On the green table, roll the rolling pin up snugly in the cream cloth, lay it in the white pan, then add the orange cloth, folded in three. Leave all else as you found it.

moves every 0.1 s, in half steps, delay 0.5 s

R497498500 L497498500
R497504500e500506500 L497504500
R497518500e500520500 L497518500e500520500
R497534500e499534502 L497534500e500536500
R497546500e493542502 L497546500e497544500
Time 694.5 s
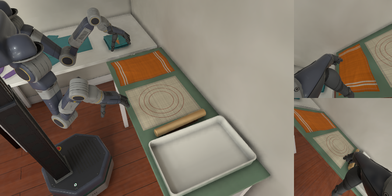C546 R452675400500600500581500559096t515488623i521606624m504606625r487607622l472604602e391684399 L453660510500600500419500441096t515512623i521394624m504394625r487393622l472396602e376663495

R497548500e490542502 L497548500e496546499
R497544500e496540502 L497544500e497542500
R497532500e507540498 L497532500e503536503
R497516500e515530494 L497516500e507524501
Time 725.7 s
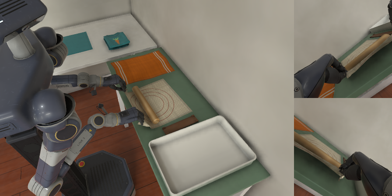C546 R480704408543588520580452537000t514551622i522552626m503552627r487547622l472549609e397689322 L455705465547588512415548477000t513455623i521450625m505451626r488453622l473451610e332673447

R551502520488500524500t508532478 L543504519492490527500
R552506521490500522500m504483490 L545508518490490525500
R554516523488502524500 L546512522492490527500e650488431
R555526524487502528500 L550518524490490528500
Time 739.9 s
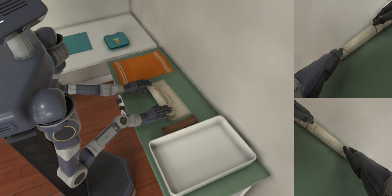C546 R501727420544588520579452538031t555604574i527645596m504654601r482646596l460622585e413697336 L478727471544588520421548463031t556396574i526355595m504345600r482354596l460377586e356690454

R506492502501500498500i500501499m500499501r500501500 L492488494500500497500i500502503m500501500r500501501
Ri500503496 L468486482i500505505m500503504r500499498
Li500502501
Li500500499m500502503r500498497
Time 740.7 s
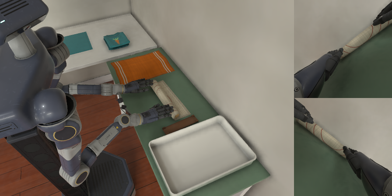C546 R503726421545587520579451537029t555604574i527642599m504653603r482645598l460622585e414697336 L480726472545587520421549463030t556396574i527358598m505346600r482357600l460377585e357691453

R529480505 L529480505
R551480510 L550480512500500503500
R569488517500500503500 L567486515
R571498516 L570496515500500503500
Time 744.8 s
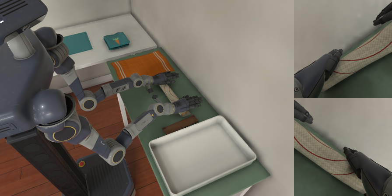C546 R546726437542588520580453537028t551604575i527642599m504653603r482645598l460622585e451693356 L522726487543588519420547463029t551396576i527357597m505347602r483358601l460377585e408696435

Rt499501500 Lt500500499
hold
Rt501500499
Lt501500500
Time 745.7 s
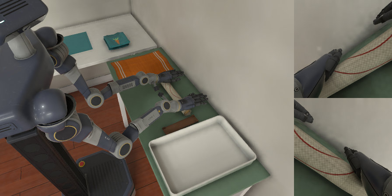C546 R553726440542588520580453537027t550606574i527642599m504653603r482645598l460622585e459689361 L530726491542588520420547463028t551395574i527357597m505347602r483358601l460377585e418692437

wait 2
Rt500499500
Rt500499500
Rt501499500
hold
Rt499501500 Lt500500501
hold
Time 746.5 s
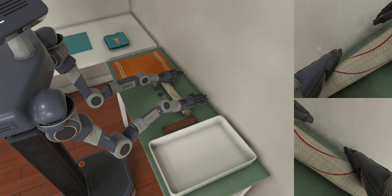C546 R553726440542588520580453538027t552605575i527642599m504653603r482645598l460622585e459689361 L530726491542588520420547463028t551395574i527357597m505347602r483358601l460377585e418692437

Rt499500500
hold
Rt501500499
Rt500500499i500501498
hold
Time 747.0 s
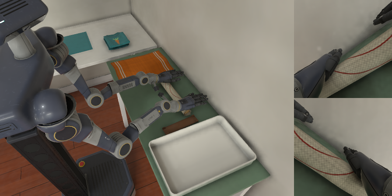C546 R553726440542588520580453537028t552605575i527642599m504653603r482645598l460622585e459689361 L530726491542588520420547463028t551395574i527357597m505347602r483358601l460377585e418692437

Ri500502497
Rt501500500
hold
Lt500500499
Rt501500501
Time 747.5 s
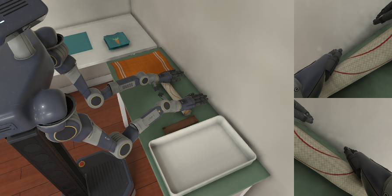C546 R553726440542588520580453537027t551605574i527642599m504653603r482645598l460622585e459689361 L530726491542588520420547463028t551395575i527357597m505347602r483358601l460377585e418692437

Rt499500501
Rt500499501 Lt499499500
Lt498499500
Lt499500500
Rt500501500 Lt500501500
R497500500t499501500 L496502502t501501501
R496494499t500500499 L494496501t499500501
R481486492 L482488493
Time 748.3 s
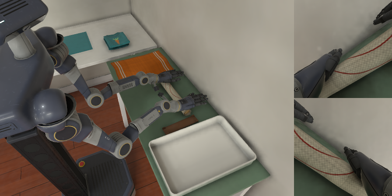C546 R553726440542588520580453537027t550605575i526641600m504653603r482645598l460622585e459689361 L530726491542588520420547463028t551395574i527357597m505347602r483357601l460377585e418692437

R463480483501502498500t503499500 L466480485501502498500
R439482474 L442482476t502500500
R421488467500502500500t503500500 L425490468500504500500t504501500
R412496463500504500500t503499500 L417498466t505501500
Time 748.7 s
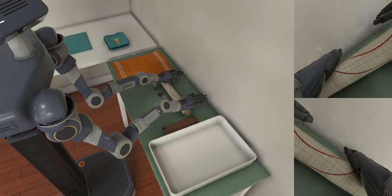C546 R553726440542588520580453538027t551605575i526641600m504653603r482645598l460622585e459689361 L529726491542589519420546463028t551395574i527357597m505347602r483357601l460377585e417692437

R412500463 L418500465500504500500t504501500
R425508468 L430506469
R442514476500502500500 L446514477
R464520487 L467520486t501500500
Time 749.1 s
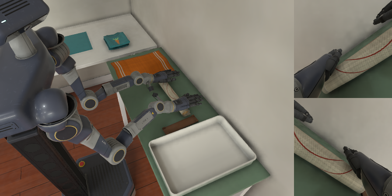C546 R543723436543588520580453536028t553605574i526641600m504653603r482645598l460622585e452693356 L520723487543588520419547464028t551395575i527357597m505347602r483357600l460377585e409695436

R484524495 L485522493
R496518499 L495518496t499500500
R498514499499500502500 L497512497t497499500r500498497
Ri501502498 L498510499
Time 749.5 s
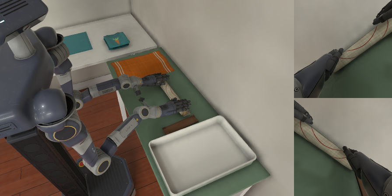C546 R526723428543588519581452535029t556604574i526641600m504653603r482645598l460622585e435698348 L504723480543588519419547466029t556396575i527357597m505347602r483357600l460377585e388699440

Ri501502497r501499500 Lt499499500
Ri502501497r501499500 Lt501500500r500500499
Rm500500499r500499500 Li500500501
Ri501501497r500499500 Lt499500500r500500499
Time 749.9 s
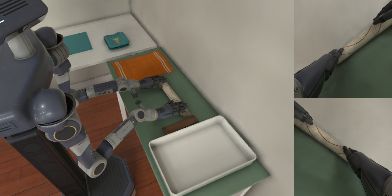C546 R523726427544588520581452534030t556604574i526644597m504653603r482645597l460622585e431698345 L501727479544588519419548466030t557397574i527357597m505347602r482355598l460377585e381698442

R500508500i501501497r500499499 L501506498t499500500r500500499
R504508501i501502496m500501500r500499499 L504508501t501500500i500502502r500500498
R512508504i501502494r500499498 L512508504i500501501r501500498
R521508509i501503493r500500497 L522508508i500502502r501499497
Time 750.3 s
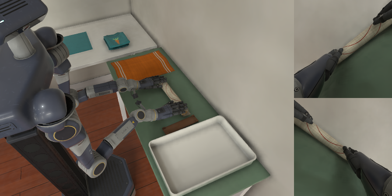C546 R523727427545587519581451534030t556604574i527645596m504653602r482646597l460622585e431698345 L501727479544588519419548466029t555396574i527356596m505347602r482354597l460377585e381698442

R528504513i500501497r500500496 L528508510r501499497
R533502514i500498503r500500498 L531508512r501499496
R531502512i499496507m500498501r500502499 L531506512r500498495
R530502511m500498502r500499504 L530504511i500502502r500499496
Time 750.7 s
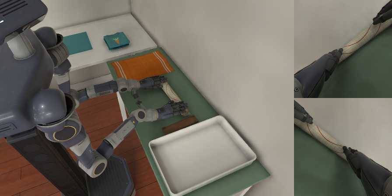C546 R524727427545587519580451534031t556604574i527645595m504654601r483646596l460622585e432698346 L502727480544588519419548466030t555396574i527356596m505347602r482354596l460377585e382698442

R525504510r500501501 L525506510r500502503
R518508507r500498504 L519508508r500503506
R510508503t500499503 L511510506t500502503i500499499
Rm500501499
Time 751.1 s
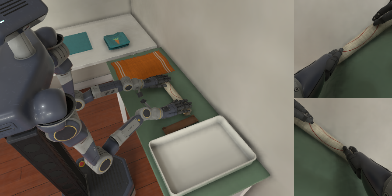C546 R530728430544588519581452534031t556604574i527646593m504654601r482646593l460622585e437698349 L508728482544588519419548466030t556396574i527356596m505347602r483353594l460377585e390699439

R501508498t500498504r500499501 Lr500501501
Rt500498504 L499510502
Lt500502504
Rt500498504 Lt499502505
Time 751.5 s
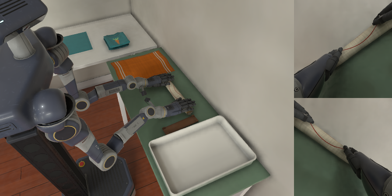C546 R535727433544588520581452534028t555605572i527643597m504653603r482646596l460622585e442697352 L513727484545588518419548466027t555394572i527358598m505347602r483354596l460377585e397698437

Rt501497504 Lt500503505
hold
Rt501497504 Lt501503505
Rt500497505 Lt501504505
Lt501503505
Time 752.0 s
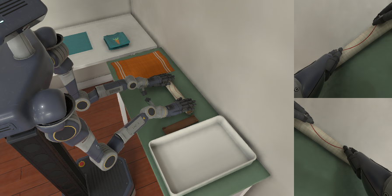C546 R535727433544587520581451534029t556605573i527643597m504654602r483645597l460622585e442696352 L514727484545588518420548466028t555395572i527357597m505347602r483355597l460377585e398698437

Rt499497505
Lt500503505
Rt499497505 Lt501504506
hold
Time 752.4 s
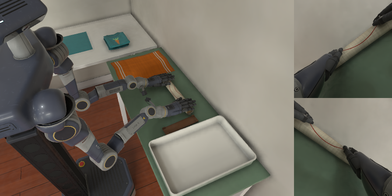C546 R535727433544587521581451534029t556604573i527643597m504654602r483645597l460622585e443696352 L514727484545587518420549466029t555395573i527357597m505347602r483355597l460377585e398698437

hold
Rt501497505 Lt502504505
Lt503504505
Rt499498504
Lt503505504
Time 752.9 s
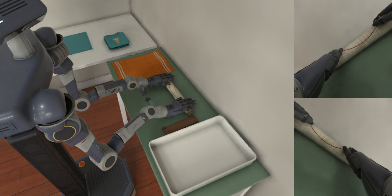C546 R535727433544587521580451534030t556604574i527643597m504654602r483645597l460622585e443696352 L514727484546587518420549466029t555396574i527357597m505347602r483355597l460377585e398698437

Lt503504504
Rt499498504
Lt504504503
Lt502503504
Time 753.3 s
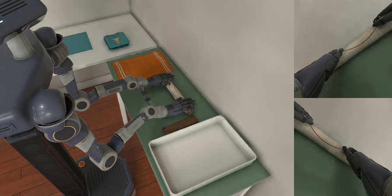C546 R535727433544587521580451534030t557603575i527643597m504654602r483645597l460622585e443696352 L514727484546587518420549465029t555396575i527357597m505347602r483355597l460377585e398698437

Rt499498504
Lt502503504
hold
Rt500497504 Lt502504504
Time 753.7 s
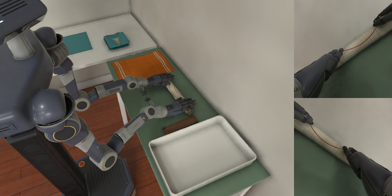C546 R535727433544587521580451534030t556604574i527643597m504654602r483645597l460622585e442696352 L514727484546587518420549465030t556397575i527357597m505347602r483355597l460377585e398698437

hold
Rt499497504
Lt501503504
Lt500503505
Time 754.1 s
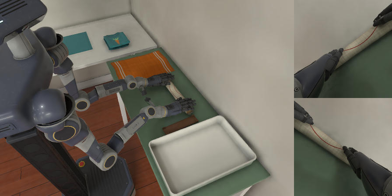C546 R535727433544587521580451534030t556604574i527643597m504654602r483645597l460622585e443696352 L514727484546587518420549465029t556396575i527357597m505347602r483355597l460377585e398698437

Rt502497504
Rt498498504
R500508497 L499510502t502503504
R500502497 L499504502t501503504
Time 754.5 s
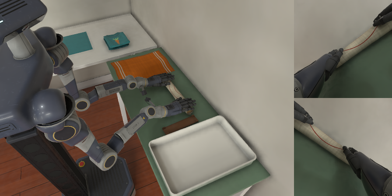C546 R535727433544587521580451534030t556603574i527643597m504654602r483645597l460622585e443696352 L514727484546587518420549465030t556397574i527357597m505347602r483355597l460377585e398698437

R497488497495502503500t497499504 L496490502t502503503
R493474499495502506500t496500503 L489474504501502508500
R483458505493500512500 L472458509497500513500t501501501
R472446509492500517500t500502498 L453446514495500516500t499498498
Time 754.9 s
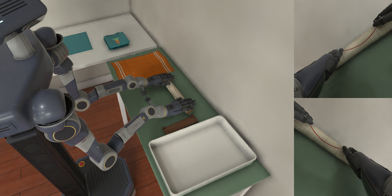C546 R535727433544587521580451534031t557603574i527643597m504654602r483645597l460622585e443696352 L514727484546587518420549465030t555397575i527357597m505347602r483355597l460377585e398698437

R467446519491500521500t502502497 L437442518493500518500t499497497
R468452531490500522500t503501497 L430442523493500518500t499497497
R476460542492500519500 L427444526493500518500
R484468549493500518500 L428444529493500515500
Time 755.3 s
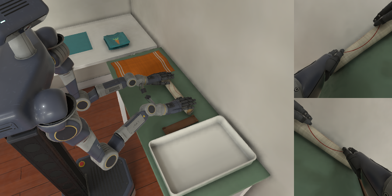C546 R535723433541589518583455534032t553602578i527643597m504654602r483645597l460622585e443696352 L512723485542589517418545466033t557399578i527357597m505347602r483355597l460377585e398698437

R487472551493500515500 L428442529493500515500t501500500
R489472552494500513500 L428442529493500515500
R488474550494500513500 L431444529494500513500
R488476547494500513500 L433446529496500512500
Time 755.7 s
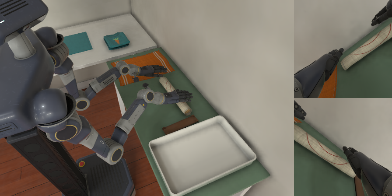C546 R527712438527596511588471537030t555604575i527643597m504654602r483645597l460622585e449694357 L498711489530595513413533464030t556397575i527357597m505347602r483355597l460377585e396698438

R491480537497500510500 L447458521497500510500t498499500
R493486525498498506500 L465472515497500507500
R496492512 L482484506
R499496502502500501500 Lt501500500
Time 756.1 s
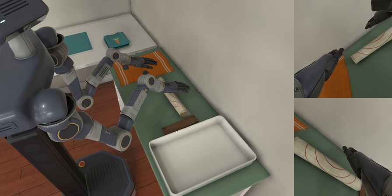C546 R524706450515599506591483538030t556604575i527643597m504654602r483645597l460622585e458687368 L481698495520598508410521462030t557397575i527357597m505347602r483355597l460377585e400698439

L498498499
hold
Lt499500500
Lt498499500
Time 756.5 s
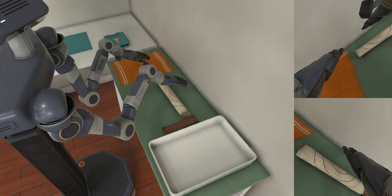C546 R522703457509600503591491539030t556604575i527643597m504654602r483645597l460622585e462681376 L471691499514599505409515462029t556396575i527357597m505347602r483355597l460377585e409696442

hold
R501498498 Lt499500500
hold
Lt499500500
Lt500499500
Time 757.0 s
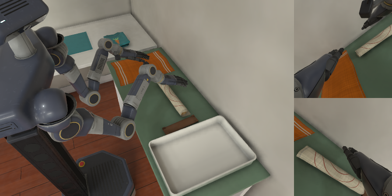C546 R522703457508600504592491539030t556604575i527643597m504654602r483645597l460622585e462681377 L471690500513599505409514462030t558397574i527357597m505347602r483355597l460377585e410695442

hold
R497502497500500497500
R495512496502500494500
R493524497506500487500
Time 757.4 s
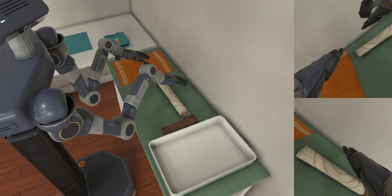C546 R522703457508600504592491539030t556604575i527643597m504654602r483645597l460622585e463680377 L471690500513599505409514462030t556396574i527357597m505347602r483355597l460377585e410695442

R487540494510500478500 Lt499499500
R481552495513500472500 Lt498499500
R481560495512500469500 Lt499500500
R483560496512498469500
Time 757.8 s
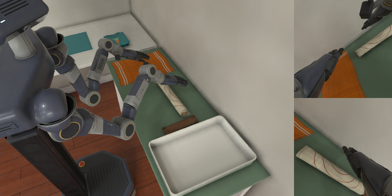C546 R522703457510599504591490539030t556604575i527643597m504654602r483645597l460622585e462681377 L471690500513599505409514462030t557397574i527357597m505347602r483355597l460377585e410695442

R484558497511498473500
R487552497509500482500
R491540498505500491500
R497526497
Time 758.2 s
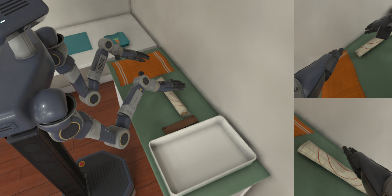C546 R520713457527596512588471537030t556604575i527643597m504654602r483645597l460622585e456688370 L471690500513599505409514462029t556396574i527357597m505347602r483355597l460377585e410695442

R498514499 Lt499499500
R500512497
hold
R500508497497500500500
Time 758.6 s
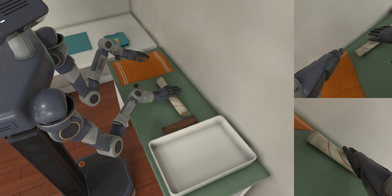C546 R518725457542589519581454535030t556604575i527643597m504654602r483645597l460622585e448693363 L471690500513599505409514462030t556397574i527357597m505347602r483355597l460377585e410695442

hold
R498506496t501498503
hold
Rt501497504
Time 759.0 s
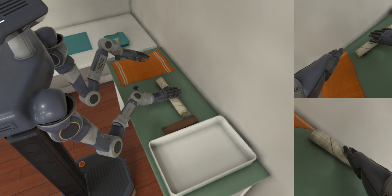C546 R518727457543588520581452535028t555605572i527643597m504654602r483645597l460622585e448693363 L471690499513599505409514462029t556396574i527357597m505347602r483355597l460377585e410695442

Rt502497504
R504506498t501497504
R510506500t501497504
R522506505
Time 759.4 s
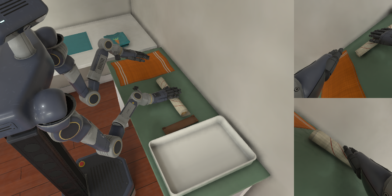C546 R518727457544588520580452535028t555605572i527643597m504654602r483645597l460622585e448693362 L471690500513599505409514462029t555396574i527357597m505347602r483355597l460377585e410695442

R529504508t502497504
R534504509
R535506510
R537506512
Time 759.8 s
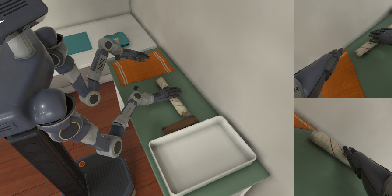C546 R519727457544587521580452535029t555605573i527643597m504654602r483645597l460622585e448693363 L471690499513599505409514462029t555396574i527357597m505347602r483355597l460377585e410695442

R537508512
R537508512
R535508510
R535508510t501498502
